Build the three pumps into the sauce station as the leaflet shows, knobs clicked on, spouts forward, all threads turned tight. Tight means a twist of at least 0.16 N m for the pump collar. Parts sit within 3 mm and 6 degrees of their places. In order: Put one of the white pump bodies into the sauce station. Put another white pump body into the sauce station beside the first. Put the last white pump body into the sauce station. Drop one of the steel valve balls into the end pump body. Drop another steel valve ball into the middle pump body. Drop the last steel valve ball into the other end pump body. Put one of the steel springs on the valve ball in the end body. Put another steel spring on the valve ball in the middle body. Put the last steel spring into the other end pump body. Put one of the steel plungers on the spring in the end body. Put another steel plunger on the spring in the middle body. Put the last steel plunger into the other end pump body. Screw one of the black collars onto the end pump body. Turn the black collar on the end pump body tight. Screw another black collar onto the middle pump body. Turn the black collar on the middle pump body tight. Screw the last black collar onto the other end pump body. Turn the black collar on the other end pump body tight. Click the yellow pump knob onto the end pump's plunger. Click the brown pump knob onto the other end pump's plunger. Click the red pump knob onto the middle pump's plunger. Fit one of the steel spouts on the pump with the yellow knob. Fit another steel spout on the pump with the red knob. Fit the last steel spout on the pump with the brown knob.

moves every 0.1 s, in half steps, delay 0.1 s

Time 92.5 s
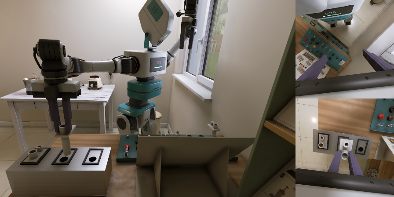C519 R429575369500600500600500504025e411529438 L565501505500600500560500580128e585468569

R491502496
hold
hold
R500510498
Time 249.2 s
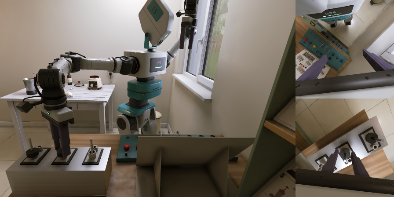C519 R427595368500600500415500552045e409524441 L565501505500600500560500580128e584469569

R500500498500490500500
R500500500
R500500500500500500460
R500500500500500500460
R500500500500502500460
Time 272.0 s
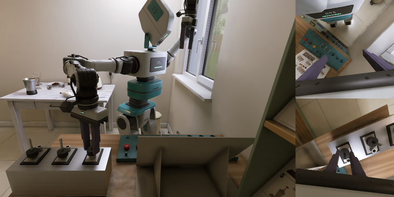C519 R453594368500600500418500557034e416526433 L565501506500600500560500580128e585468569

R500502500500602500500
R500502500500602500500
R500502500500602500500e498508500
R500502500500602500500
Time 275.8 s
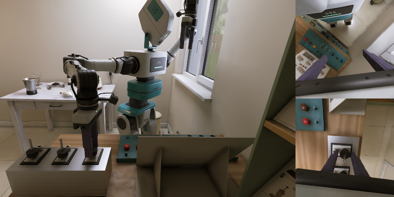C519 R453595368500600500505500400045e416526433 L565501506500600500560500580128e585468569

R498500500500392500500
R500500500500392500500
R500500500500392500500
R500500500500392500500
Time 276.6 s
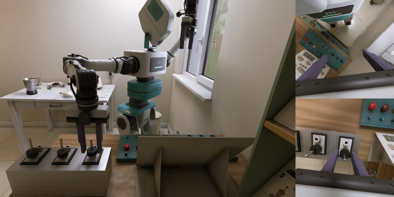C519 R453595368500600500599500511045e415526434 L565501505500600500560500580128e585468569

R500498500500392502500
R502498499500392500500
R500500500500394500500
R500500500500392500500
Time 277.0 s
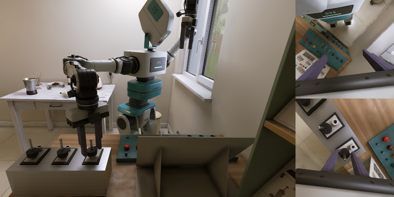C519 R453594368500600500560500580045e416527433 L565501505500600500560500580128e585468569

R500500500500392500500
R500500500500392500500
R500500500500392500500
R500500500500392500500
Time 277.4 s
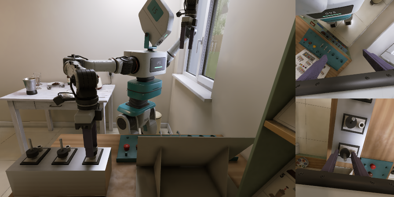C519 R453594368500600500483500599045e416527433 L565501505500600500560500580128e585468569

R500500500500392500500
R500500500498392500500
R500500500498392500500
R500500502500400500500
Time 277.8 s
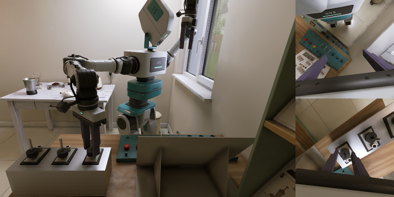C519 R453594368500600500416500555045e416526433 L565501505500600500560500580128e585468569

R500500500500438500500
R500500500500478500500
hold
R500500500500500500460
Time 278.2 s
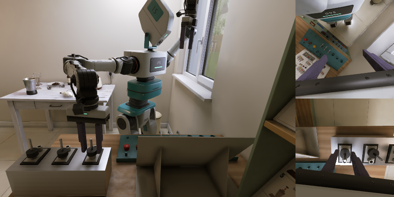C519 R453594368500600500400500510045e416526433 L565501505500600500560500580128e585468569

R500500500500500500460
R500500500500500500460
R500500500500502500460
R500500500500502500490
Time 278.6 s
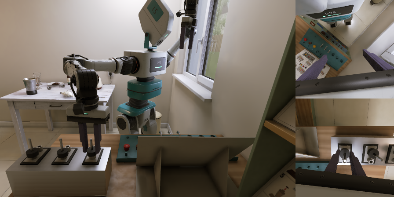C519 R453594368500600500400500509034e416526433 L565501505500600500560500580128e585468569

R500500500500500500490
R500500500500506500490
R500500500500546500500
R500500500500586500500e498506500
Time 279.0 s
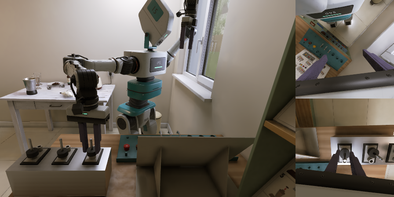C519 R453594368500600500401500516034e416526433 L565501505500600500560500580128e585468569

R500500500500604500500
R500500500500608500500
R500500500500608500500
R500500500500608500500
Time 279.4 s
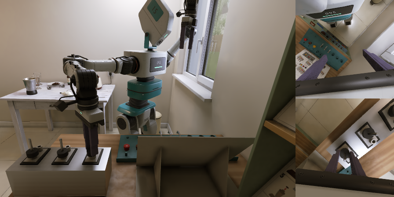C519 R453595368500600500441500581034e416527434 L565501505500600500560500580128e585468569

R500500500500608500500
R500500500500608500500
R500500500500608500500
R500500500500608500500
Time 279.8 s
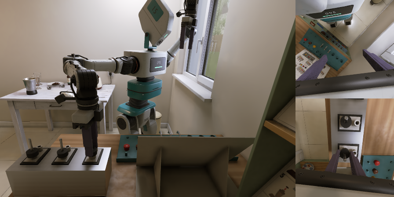C519 R453595368500600500518500598034e415526434 L565501505500600500560500580128e585468569

R500500500500608500500e500504498
R500500500500608500500
R500500500500608500500
R500500500500608500500
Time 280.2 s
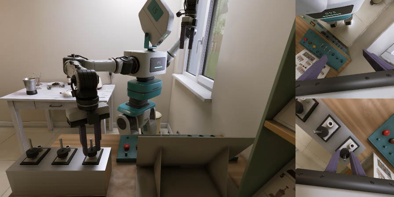C519 R453595368500600500584500554034e415526434 L565501505500600500560500580128e585468569

R500500500500608498500
R500500500500610498500
R500500500500610500500
R500500500500608500500e498508500
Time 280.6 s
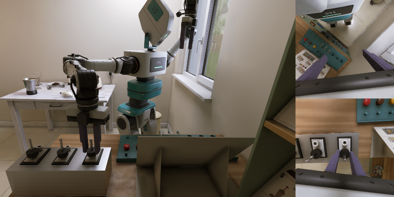C519 R453595368500600500597500475034e416526434 L565501505500600500560500580128e585468569

R500500500500608500500
R500500500500608500500
R500500500500608500500
R500500500500608500500
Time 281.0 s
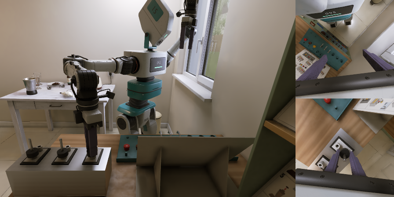C519 R453595368500600500549500413034e416527433 L565501505500600500560500580128e585468569

R500500500500608500500
R500500500500608500500
R500500500498608500500
R500500500498600500500
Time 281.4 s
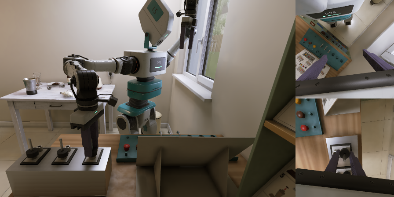C519 R453595368500600500470500405034e416526433 L565501505500600500560500580128e585468569

R500500500500564500500
hold
hold
hold
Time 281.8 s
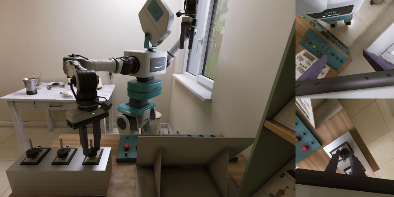C519 R453595368500600500436500423034e416526433 L565501505500600500560500580128e585468569

R500500500500500500511
hold
hold
hold
R500500500500476500500
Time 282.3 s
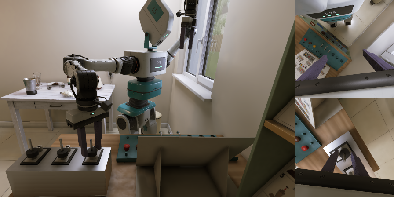C519 R453595368500600500436500423045e416526433 L565501505500600500560500580128e585468569

R500500500500432500500
R500500500500402500500
R500500500500394500500
R500500500500392500500e498504501
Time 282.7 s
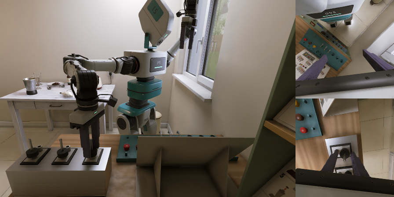C519 R453595368500600500484500401045e416526433 L565501505500600500560500580128e585468569

R500500500500392500500
R502500500500392500500
R500500500500392500500
R500500500500392500500
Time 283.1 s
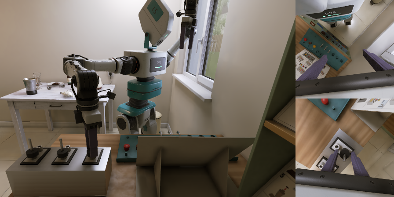C519 R453595368500600500561500421045e416526433 L565501505500600500560500580128e585468569

R500500500500392500500
R500500500500392500500
R500500500500392500500e498508500
R500500500500392500500
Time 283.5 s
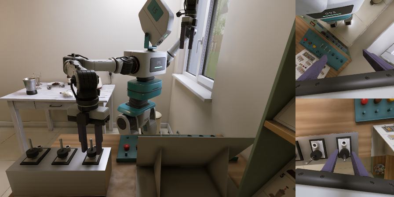C519 R453595368500600500600500491045e415526434 L565501505500600500560500580128e585468569

R500500498500392500500
R500500500500392502500
R500500500500392502500
R500500500500392500500
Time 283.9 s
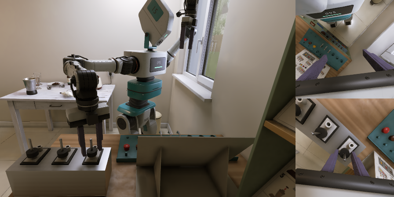C519 R453595368500600500575500566045e416527434 L565501505500600500560500580128e585468569

R500500500500392500500
R500500500500392500500
R500500500500392500500
R500500500500392500500
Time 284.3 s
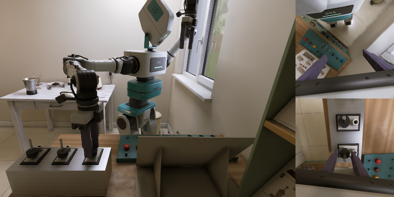C519 R453595368500600500503500600045e416526433 L565501505500600500560500580128e585468569

R500500500500392500500
R500500500500392500500
R500500500500392500500e498506501
R500500500498392500500
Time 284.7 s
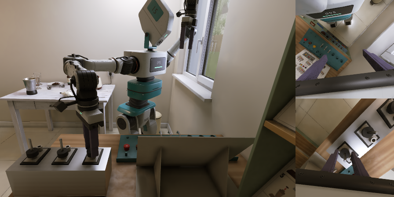C519 R453595368500600501429500571045e416526433 L565501505500600500560500580128e585468569

R500500500500392500500
R498500501500416500500
R500500500500460500500
hold
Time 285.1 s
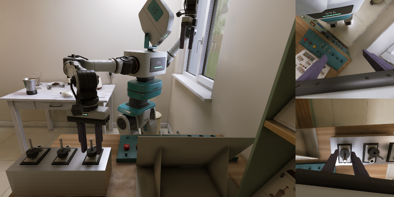C519 R453595368500600500401500511045e416527433 L565501505500600500560500580128e585468569

hold
R500500500500500500460
R500500500500500500460
R500500500500500500460
R500500500500500500460
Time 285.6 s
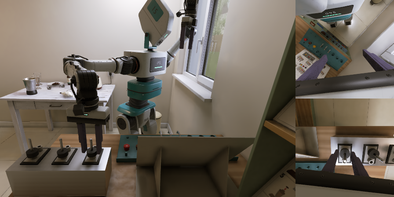C519 R453595368500600500400500510035e416527433 L565501505500600500560500580128e585468569

R500500500500500500490
R500500500500502500490
R500500500500526500490
R500500500500568500500
R500500500500596500500
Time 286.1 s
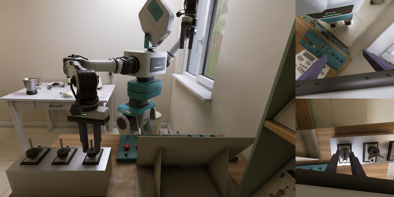C519 R453595368500600500403500524035e416527433 L565501506500600500560500580128e585468569

R500500500500606500500
R500500500500608500500
R500500500500608500500
R500502500500608500500e498506500
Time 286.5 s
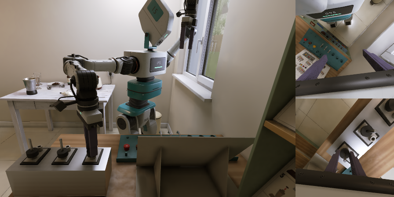C519 R453595368500600500449500586035e416526433 L565501505500600500560500580128e585468569

R500502500500608500500
R500500500500608500500
R500502500500608500500
R500502500500608500500
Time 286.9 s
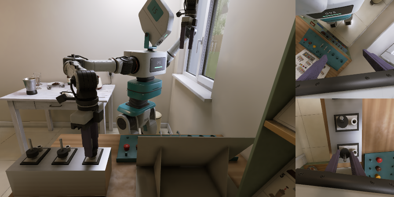C519 R453595368500600500528500596035e416527434 L565501505500600500560500580128e585468569

R500502500500610500500
R500502500500610500500
R500502500500608500500
R500502500500608500500
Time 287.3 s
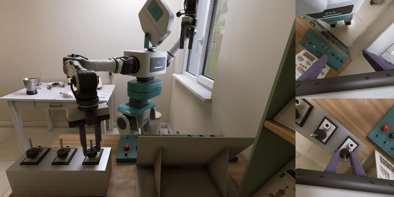C519 R453595368500600500589500545035e416526434 L565501506500600500560500580128e585468569

R500502500500608500500
R500502500500608500500e498508500
R500502500500608500500
R500500500500608500500
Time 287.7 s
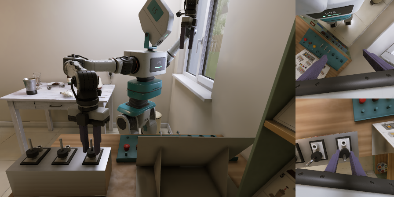C519 R453595368500600500594500466035e416527434 L565501506500600500560500580128e585468569

R500500500500608500500
R500500500500608500500
R500500500500608500500
R500500500500608500500
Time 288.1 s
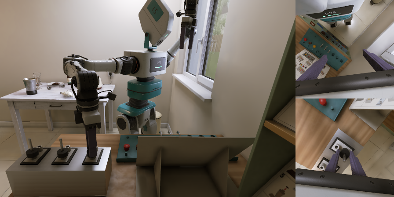C519 R453596368499600500540500408035e416527433 L565501505500600500560500580128e585468569

R500500500500608500500
R500502500500608500500
R500502500498608500500
R500500500498584500500
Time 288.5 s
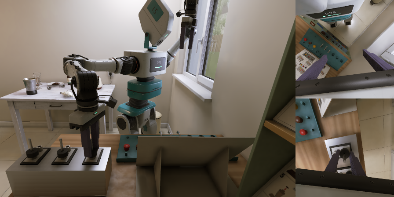C519 R453596368500600500460500408035e416526433 L565501506500600500560500580128e585468569

R500500500500542500500
hold
hold
R500500500500500500510
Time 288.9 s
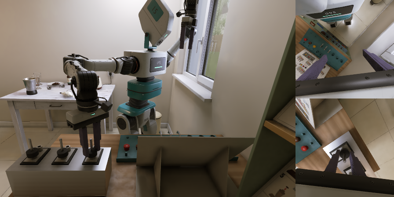C519 R453596368500600500436500423035e416526433 L565501505500600500560500580128e585468569

hold
hold
hold
R500500500500492500500
R500500500500454500500
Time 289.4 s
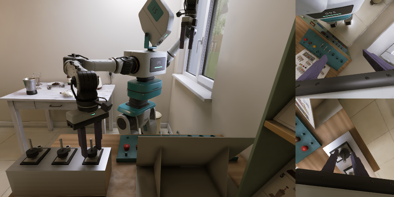C519 R453596368500600500436500423045e416526433 L565501505500600500560500580128e585468569

R500500500500414500500e498506500
R500500500500396500500
R502500499500392500500
R500502500500392500500
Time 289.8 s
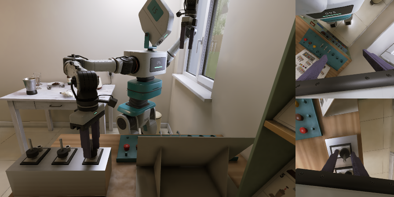C519 R453596368500600500484500401045e416527433 L565501505500600500560500580128e585468569

R500500500500392500500
R500500500500392500500
R500500500500392500500
R500500500500392500500
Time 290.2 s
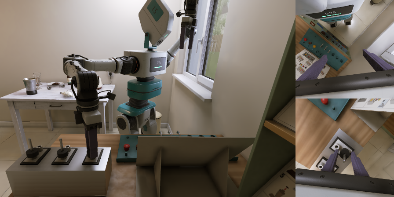C519 R453596368500600500561500421045e416526433 L565501506500600500560500580128e585468569

R500500500500392500500
R500500500500392500500e498506501
R500500500500392502500
R500500500500392502500
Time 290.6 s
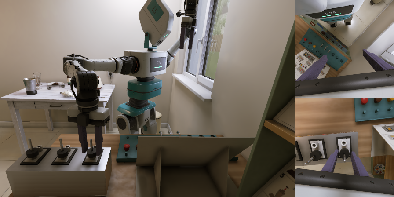C519 R453596368500600500600500490045e415526434 L565501506500600500560500580128e585468569

R500500500500392500500
R500500500500392500500
R500500500500392500500
R500500500500392500500
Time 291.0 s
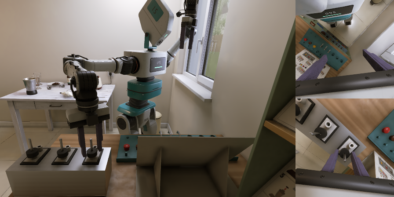C519 R453596368500600500575500566045e415526434 L565501506500600500560500580128e585468569

R500500500500392500500
R500500500500392502500
R500500500500392502500
R500500500500392500500e498508500
